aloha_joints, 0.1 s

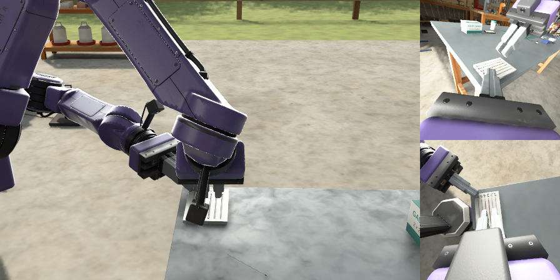R joints 157 10 -67 116 82 -92 -116, 329 -489 51, 44 46 -78, 73 -69 0, 10. L joints 71 -18 90 74 45 18 17, 353 -408 22, 7 -97 -23, -100 -7 -1, 0. Torso joints 596. Camera -102 -956 411, 62 68 -40, 74 -68 -1
[1.239, -0.314, 1.575, 1.290, 0.787, 0.309, 0.302, 0.00, 2.732, 0.166, -1.167, 2.029, 1.431, -1.612, -2.031, 0.11, 0.596]

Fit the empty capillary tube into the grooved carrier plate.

[1.246, -0.318, 1.567, 1.282, 0.800, 0.312, 0.300, 0.00, 2.707, 0.261, -1.189, 1.845, 1.344, -1.756, -2.037, 0.39, 0.596]
